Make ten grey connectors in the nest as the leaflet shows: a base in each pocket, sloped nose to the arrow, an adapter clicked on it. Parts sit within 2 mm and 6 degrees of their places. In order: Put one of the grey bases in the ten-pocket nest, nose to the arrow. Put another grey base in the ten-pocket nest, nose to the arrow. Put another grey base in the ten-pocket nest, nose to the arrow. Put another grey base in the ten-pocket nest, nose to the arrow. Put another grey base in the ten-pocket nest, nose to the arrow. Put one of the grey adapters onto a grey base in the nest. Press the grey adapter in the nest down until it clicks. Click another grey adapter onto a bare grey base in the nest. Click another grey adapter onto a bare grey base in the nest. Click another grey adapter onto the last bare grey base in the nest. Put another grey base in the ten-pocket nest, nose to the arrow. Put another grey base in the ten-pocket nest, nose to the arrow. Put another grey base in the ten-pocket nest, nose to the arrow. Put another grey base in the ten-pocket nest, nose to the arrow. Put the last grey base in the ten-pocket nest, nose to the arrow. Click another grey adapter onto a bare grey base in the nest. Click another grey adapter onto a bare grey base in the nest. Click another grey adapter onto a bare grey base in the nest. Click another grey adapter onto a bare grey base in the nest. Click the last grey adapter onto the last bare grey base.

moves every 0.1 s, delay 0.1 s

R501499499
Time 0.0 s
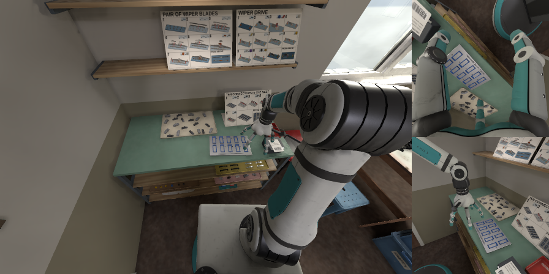C550 R567651372500600500400500501158t500410647i585472647m553573647r447573647l415472647e549533288

Rt500508503i496502502m497497502r503497502l504502502
Rt500537510i482508507m488484507r512485507l518508507
Rt500569507i461516510m475466510r526467510l539517510
Rt500591490i450520508m468457508r533458508l549522507
Rt500579476i455518503m471461503r531461502l545519502
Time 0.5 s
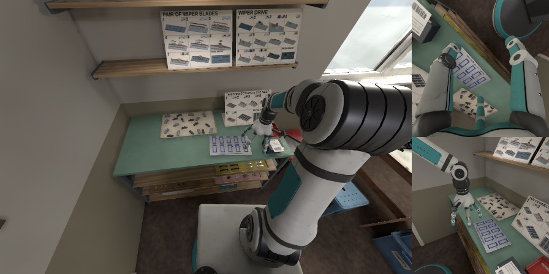C550 R568651372500600500400500501120t500444656i571479653m543560653r457560653l429479653e549534288

Rt500547478m481475499r520475499l529512499
Ri489504499m493490499r506493499l506503500
Rt500506496i496501498m499498499r502498499l503501499
Rt500496503i495500491m497495492r502496492l507500492
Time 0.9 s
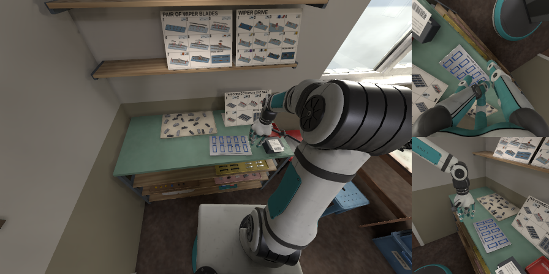C550 R568651372500600500400500501035t500520634i529496656m516523656r486524656l471497656e549534288

Rt500489507i494499473m497495473r502493475l509498473
Rt500483511i498497459m498497458r499498458l504496459
Rt500483509i504495462m504505461r496503464l496495464
Rt500486508i508496478m503507475r497505475l492495477
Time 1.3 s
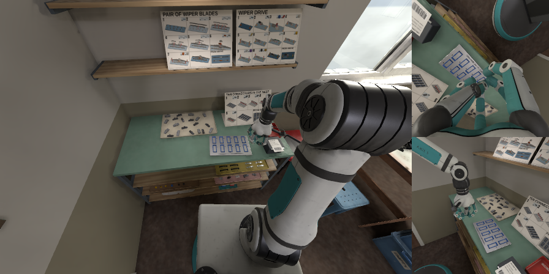C550 R568651372500600500400500501021t500516638i518496632m513515634r487516635l482496632e549534288

Rt500493503i506497492m503505493r498503490l494497491
Rt500497502i503499497m502503497r498502495l497498496
Rt500498501m500500499r500500499
Rt500484505m495494502r504494502
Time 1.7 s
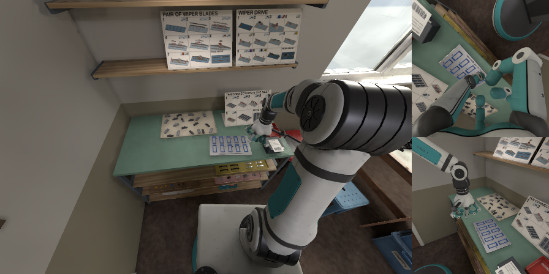C550 R568651372500600500400500501019t500501646i525492609m515521610r485521609l475492609e549533288

Rm496494502
Rt500484504m496494502r505494502
Rt500484503m495494502r505494502
Rt500484502m495494502r505494501
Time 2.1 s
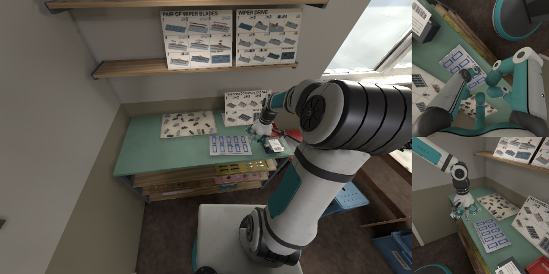C550 R568651372500600500400500501020t500486651i525492608m512516611r488516611l475491608e549534288

Rt500484501m495494501r505493501
Rm496493501r504493501
Rt500497498m495493501r504494501
Rt500503497m496495502r504496502
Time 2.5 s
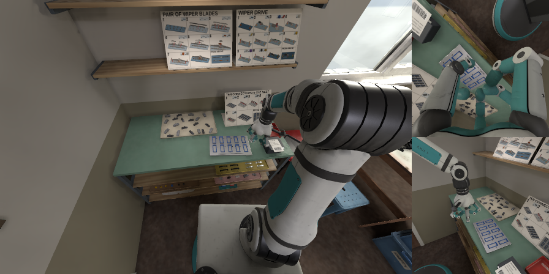C550 R568651372500600500400500501021t500467653i525492608m508509615r493509613l475491608e549534288

Rt500506497m496498503r503498503
Rt500507496m497499504r503500504
Rt500507496m497500504r503501505
Rt500506496m498500504r502501505
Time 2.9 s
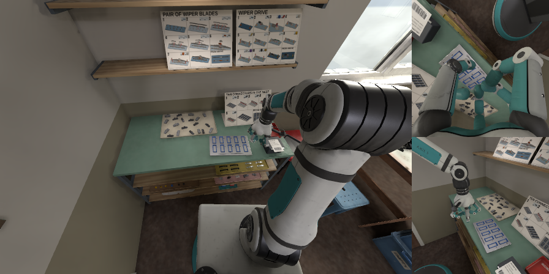C550 R568651372500600500400500501014t500472649i525492608m507506620r493505619l475491608e549534288

Rm499501505r502502505
R500499498t500501499m499501505r501502505
R501499497m499502505r501502505
Rm500502505r500502505
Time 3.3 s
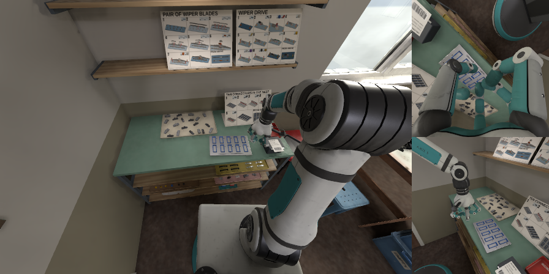C550 R567651372500600500400500501011t500478645i525492608m507507627r494507626l475491608e549533288

Rm501502505r500502505
Rm501502505r499503505
Rm501503505r499503505
Rm501503505r498503505 B501501500
Rm502503505r498503505 B506504500
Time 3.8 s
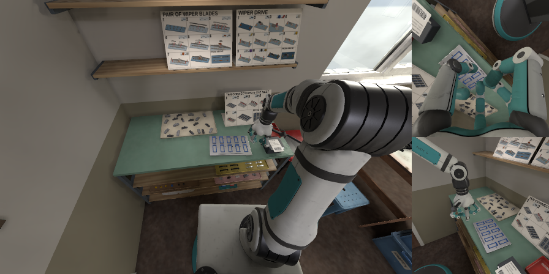C550 R568651372500600500400500501016t500478645i525492608m508510635r493510633l475491608e549533288

R500499499m502503505r498503505 B514509500
Rm503503505r498503505 B523516500
Rm503504505r498503505 B532523500
R498500502m503504504r497504504 B539528500
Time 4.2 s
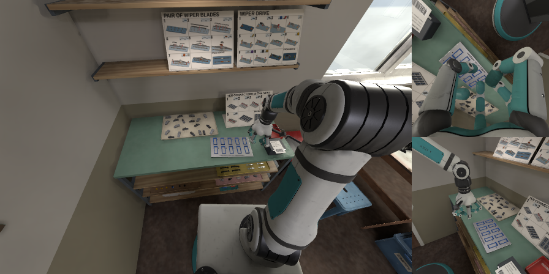C549 R567650372500600500400500501023t500478645i525492608m511515642r490514640l475491608e548533289

Rm502504503r497504504 B545531500
Rr497504503 B548533500
Rm501501501 B549534500
Rt500498501 B548533500
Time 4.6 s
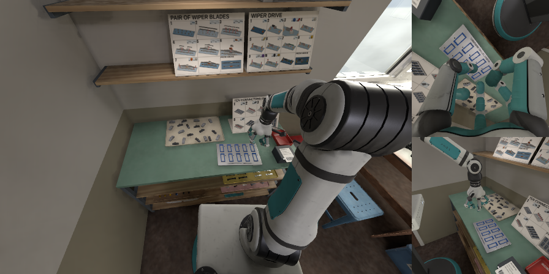C550 R568651372500600500400500501030t500478645i525492608m514519646r486519645l475491608e549533288

B546531500
Rt500498501 B542529500
B535525499
B527519499
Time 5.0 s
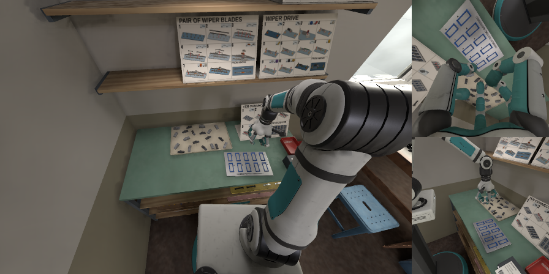C550 R568651371500600500400500501033t500476646i525492608m514520646r486520646l475491608e549533287

B519513500
B510506501
hold
hold
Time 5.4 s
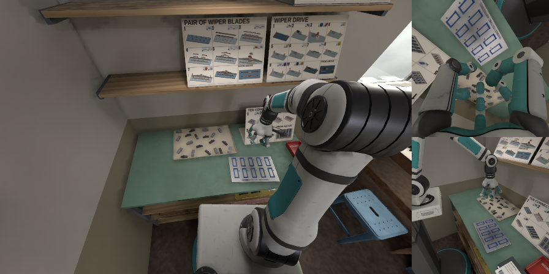C550 R568650371500600500400500501033t500476646i525492608m514520646r486520646l475491608e549533287

hold
hold
hold
hold
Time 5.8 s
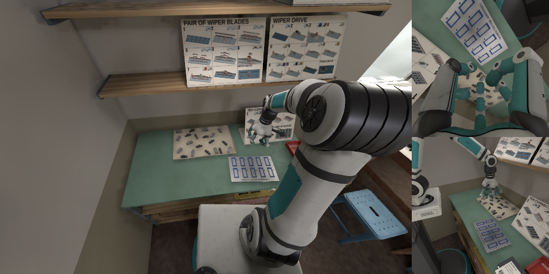C550 R567651372500600500400500501033t500476646i525492608m514520646r486520646l475491608e549533288

hold
hold
R501502499
R501508499e500508500
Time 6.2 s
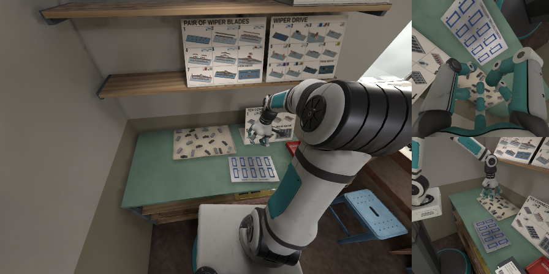C550 R568651372500600500400500501033t500476646i525492608m514520646r486520646l475491608e549533288

R500514499e500516499
R500520498e500521500
R500525499e501522503
R501524499e501522502
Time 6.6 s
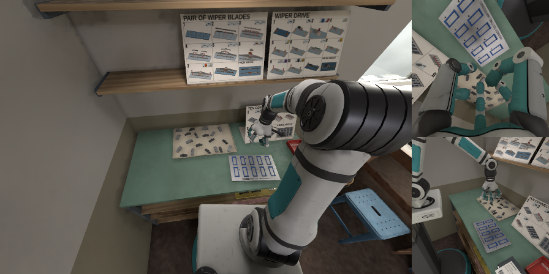C550 R567651372500600500400500501033t500476646i525492608m514520646r486520646l475491608e549533288

R501522499e500521501
R501518499e500520499
R500520498e500521500
R500520499e500521500
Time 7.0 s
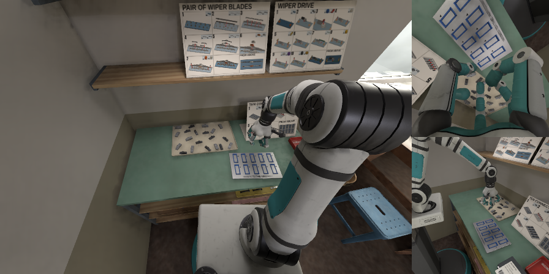C550 R568652372500600500400500501033t500476646i525492608m514520646r486520646l475491608e549534289

R501520499e500521500
R501519499e500521499
R501520498e500521499
R500519499e500521499
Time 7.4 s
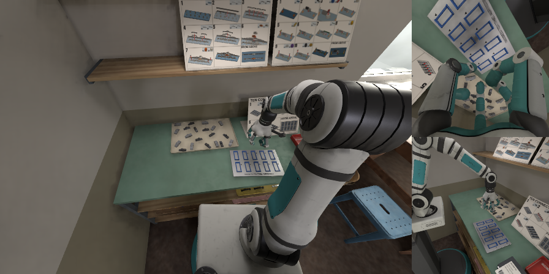C550 R568652372500600500400500501033t500476646i525492608m514520646r486520646l475491608e549534289

R500515499e499520497
R500508499e499514497
hold
R501499499
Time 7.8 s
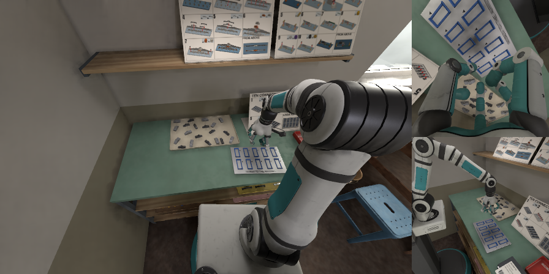C550 R567651372500600500400500501033t500476646i525492608m514520646r486520646l475491608e549533288

hold
hold
hold
R490500499500496500500
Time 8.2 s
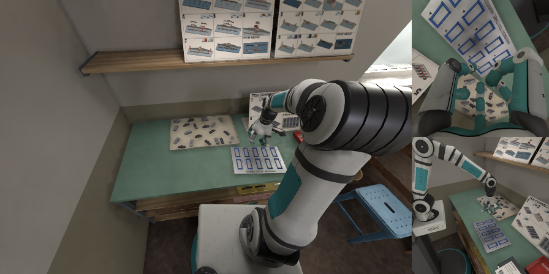C550 R568651372500600500400500501033t500476646i525492608m514520646r486520646l475491608e549533288

R480500500500492500500
R471501502500488500500
R465503502500485500500
R459505503500480500500
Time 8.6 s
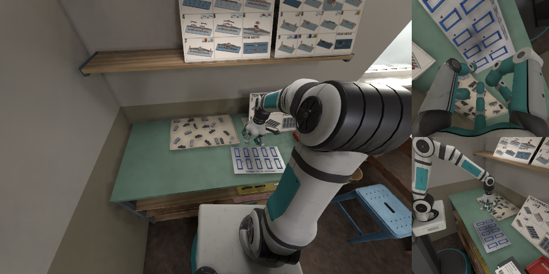C550 R558651373500600500401500488033t500476646i525492608m514520646r486520646l475491608e547533288

R454507503500476501500
R448510504500475501500
R444513504500475501500
R442516504501475501500
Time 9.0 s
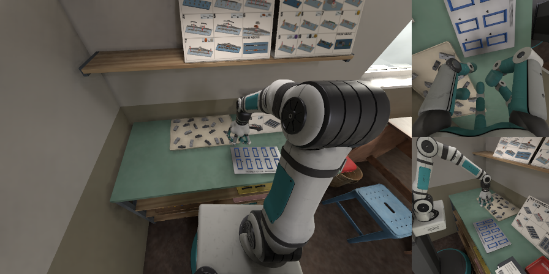C550 R537655375501600499411500454033t500476646i525492608m514520646r486520646l475491608e542534291

R443517504501475501500
R443518504500475501500
R444519504500475501500
R444519504500474501500
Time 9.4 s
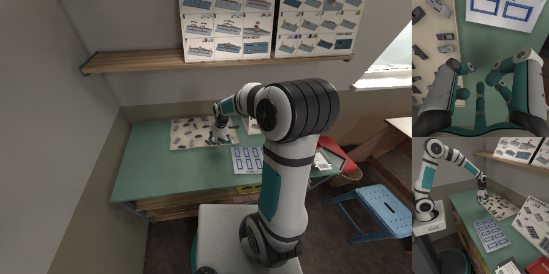C550 R512663377501600499434500425033t500476646i525492608m514520646r486520646l475491608e534537298

R444519504500474501500
R444518504501475501500
R444518504501475501500
R443516504500475501500
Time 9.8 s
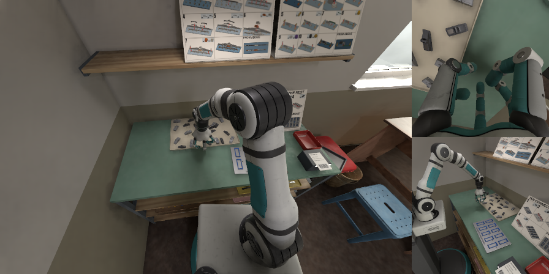C550 R488671378501600500467500406033t500476646i525492608m514520646r486520646l475491608e523544305

R443515505500475501500
R446513504500478501500
R450510504500482501500
R456507503501487501500
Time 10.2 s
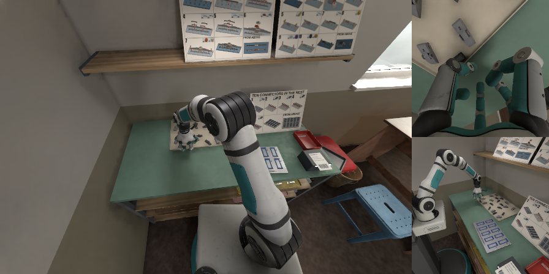C550 R464678380501600499501499400033t500476646i525492608m514520646r486520646l475491608e510553312

R462505503501491501500
R470503502500495501500
R476502502
R483501501
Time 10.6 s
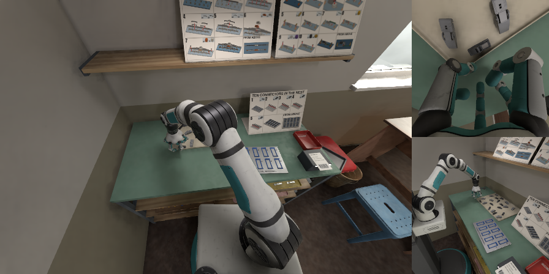C550 R448680382501600499513499401033t500476646i525492608m514520646r486520646l475491608e501561314

R489500500
hold
R499499499
hold
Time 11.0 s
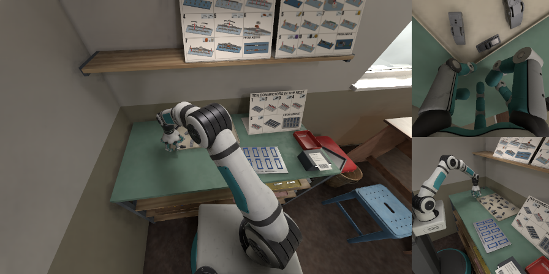C550 R444681382500600500513500401033t500476646i525492608m514520646r486520646l475491608e498564315

hold
R501508500
R502516500
R502520500
R501518499
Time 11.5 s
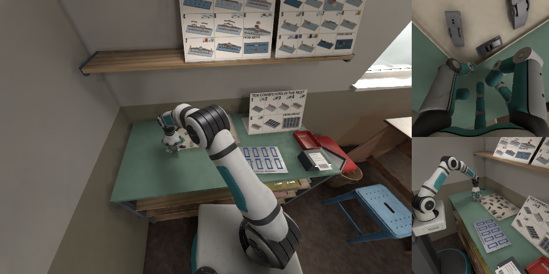C550 R444685383500600499513499401033t500476646i525492608m514520646r486520646l475491608e498566316

R501515499
R501510499501500500500
R501504498
R501501495
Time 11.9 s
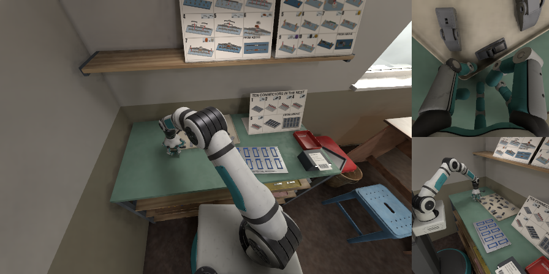C550 R444691383500600500513500401033t500476646i525492608m514520646r486520646l475491608e496569318

R502499492
R503499489
R503498486
R502499484t500503500
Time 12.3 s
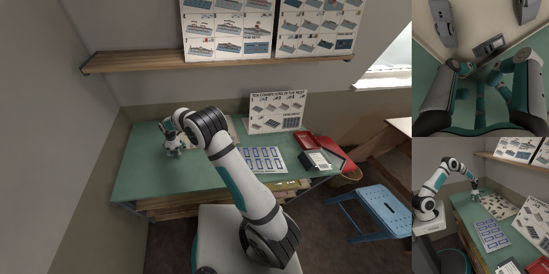C550 R444692379500600500513500401034t500474647i525492608m514520646r486520646l475491608e496568316

R502499483t500505499
R503499484t500506499
R503499486t500506498
R502499487t500504498
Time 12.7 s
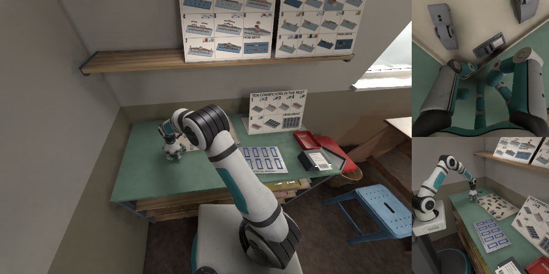C550 R445692373500600500513500401032t500477647i525492608m514520646r486520646l475491608e497564313

R502498490t500501498
R501498494t500498499
R501499497t500495499
Rt500495500
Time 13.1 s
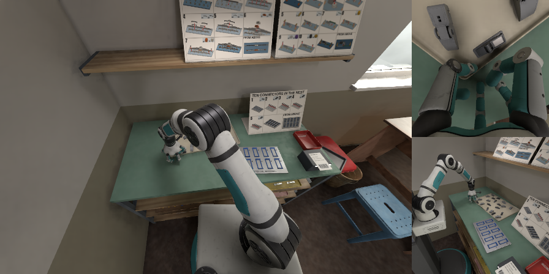C550 R445692370500600500513500401032t500476646i525492608m514520646r486520646l475491608e497562312

Rt500496501
Rt500500501
Rt500502501
Rt500503500
hold
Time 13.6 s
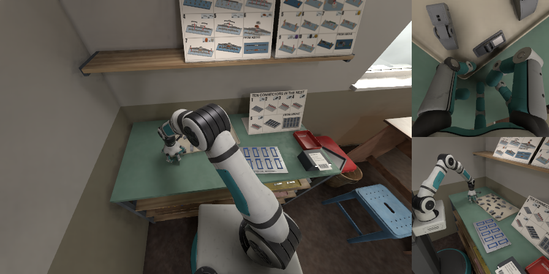C550 R445692370500600500513500401035t500473646i525492608m514520646r486520646l475491608e497562312

R502498500t500501500
hold
R501499499
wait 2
R501489499
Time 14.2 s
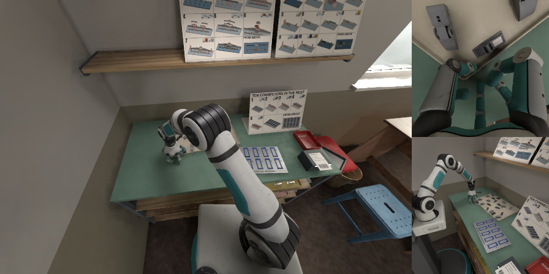C550 R445692370500600500513500401033t500475646i525492608m514520646r486520646l475491608e497562312

R502479500500501501500
R506472502500504501500
R512472504500508500500
R523474509500512500500
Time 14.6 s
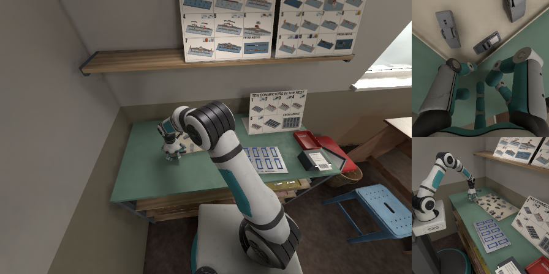C550 R446685370499600500510500401033t500475646i525492608m514520646r486520646l475491608e500558310

R534479514500517500500
R544487520500522500500
R550494522500525500500
R552497523500526500500
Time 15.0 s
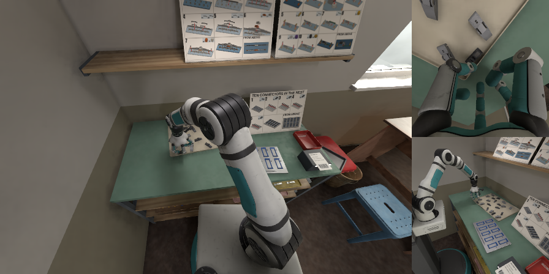C550 R460676376499600500486500401033t500475646i525492608m514520646r486520646l475491608e508553309

R551498522500526499500
R548499521500523499500
R545499520500519500500
R540499517500515500500
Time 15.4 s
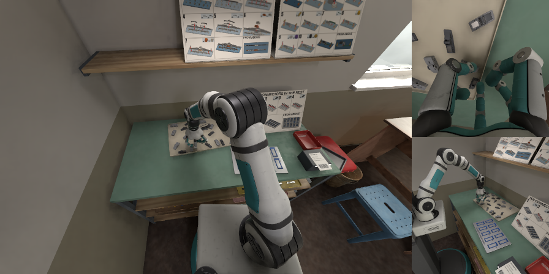C550 R481676386500600500450500413033t500475646i525492608m514520646r486520646l475491608e517551313

R534499514500510499500
R527499511500505499500
R522499509
R516499507
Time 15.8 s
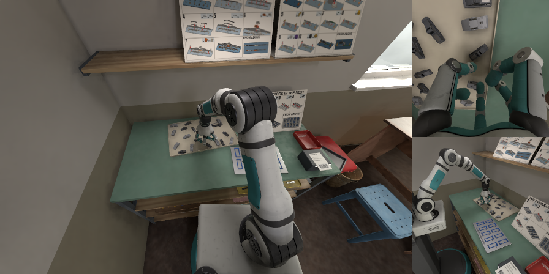C550 R495676393500600500437500422033t500475646i525492608m514520646r486520646l475491608e523552316

R511499504
R506499501
hold
hold
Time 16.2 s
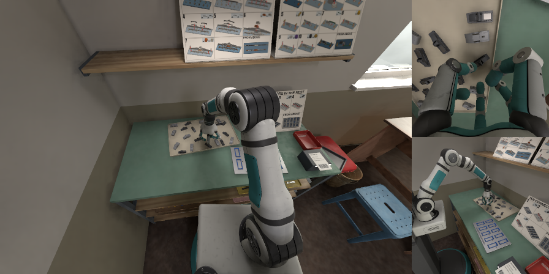C550 R500676395500600500437500422033t500475646i525492608m514520646r486520646l475491608e525552317

hold
hold
R500509499
R500520499
R500524499
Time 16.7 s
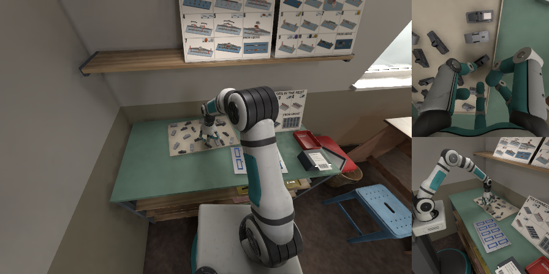C550 R500679395500600500437500422033t500475646i525492608m514520646r486520646l475491608e525553318

R500522499
R500519498
R500515498
R501510499
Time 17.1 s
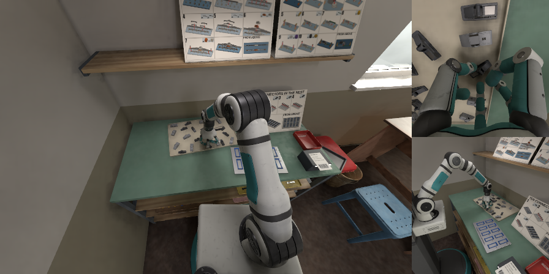C550 R500688395500600500437500422033t500475646i525492608m514520646r486520646l475491608e523558322

R501506500
hold
R501500499
hold
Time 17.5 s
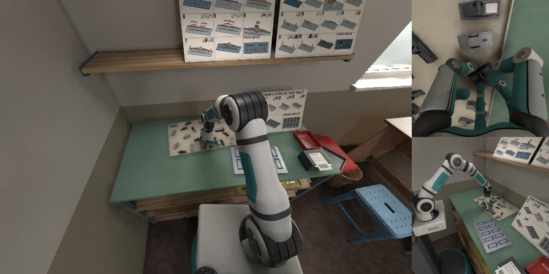C550 R500691395500600500437500422033t500475646i525492608m514520646r486520646l475491608e523559324

hold
Rt500510500m495493500r505493500
hold
Rt500509500m495493500r505493500
Rm497496500r503495500
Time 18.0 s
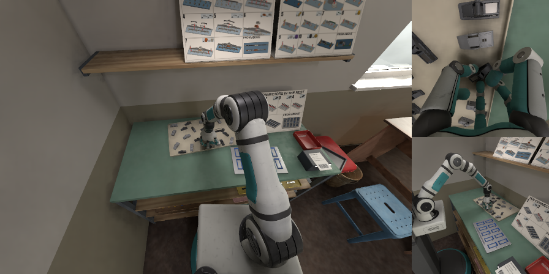C550 R500691395500600500437500422022t500482647i525492608m512516647r488516647l475491608e523559324

Rm498497500
Rt500503499m497496499r503496500
Rt500504499m496495498r504495499
Rt500505498m495494497r504494498
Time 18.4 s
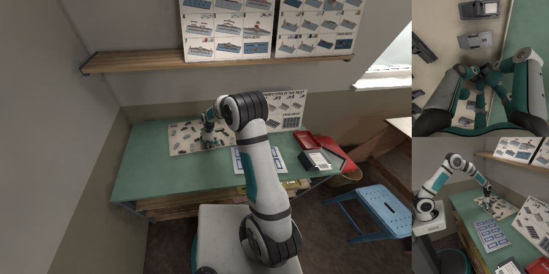C550 R500691395500600500437500422015t500485647i525492608m509513647r491513647l475491608e523559324

Rt500506497m495493497r504494497
Rt500507496m496493496r503494496
Rt500508495r502495496
hold
R501498499
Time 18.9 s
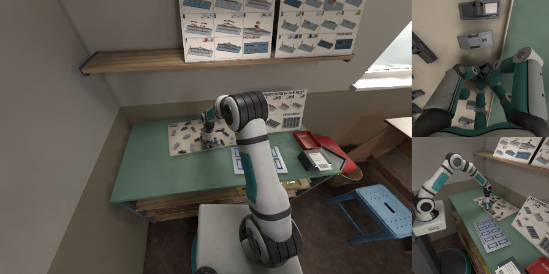C550 R500691395500600500437500422012t500485647i525492608m507511647r492511647l475491608e523559324

R501496499
R501493499
R501490499501505500500
R501488499500511500500
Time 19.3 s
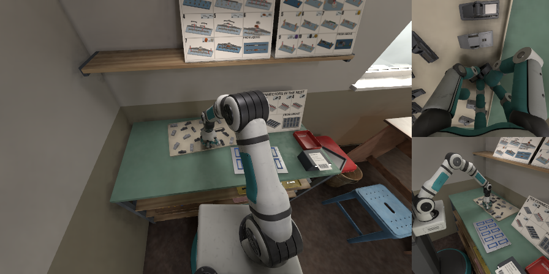C550 R500690395500600500437500422012t500485647i525492608m507511647r492512647l475491608e523559323

R500487499500518500500
R501486499500524500500
R506486497500530500500
R511487496500535501500
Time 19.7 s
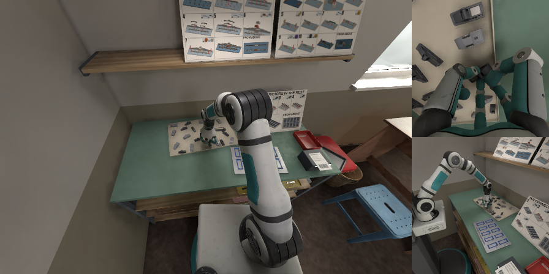C550 R500685395500600500420500441012t500485647i525492608m507511647r492512647l475491608e523556321

R515490495500538501500
R516493494500539500500
R517495494500538500500
R517496494500538500500
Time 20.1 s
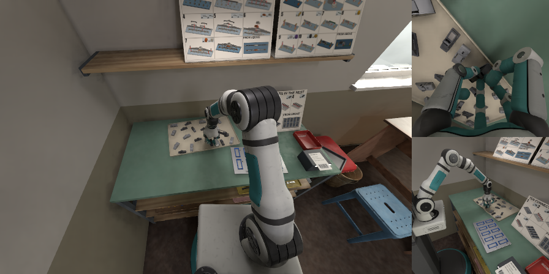C550 R505681393500600500400500491012t500485647i525492608m507511647r492512647l475491608e527552318

R517497494500538500500
R518497494500538500500
R518498493500539500500
R518498494500539500500
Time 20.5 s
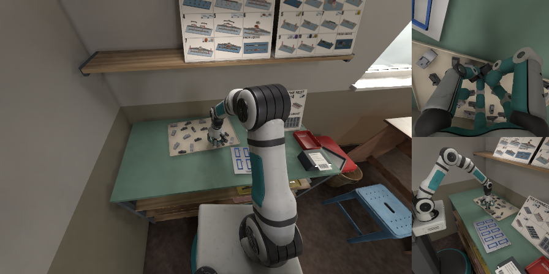C550 R512680391500600501411500546012t500485647i525492608m507511647r492512647l475491608e530550316

R518499494500538500500
R517499494500538500500
R517499493500538500500
R517499493500538500500
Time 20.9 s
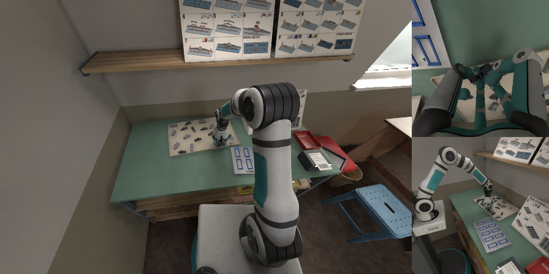C550 R519680389500600500451500587012t500485647i525492608m507511647r492512647l475491608e533548314

R518499493500539500500
R518499494500539500500
R518499494500538500500
R518499493500538500500
